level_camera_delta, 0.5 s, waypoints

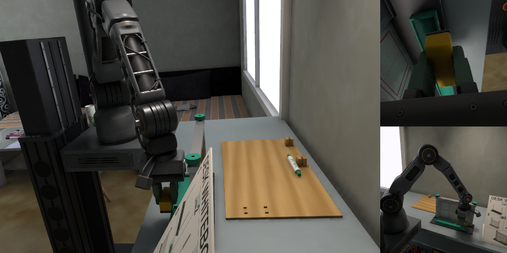R -86 361 566, 0 100 0, -100 0 8, 25. Base. Camera 446, -3 33 94, 100 9 0

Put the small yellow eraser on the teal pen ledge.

R513515498500500500495 B500500500
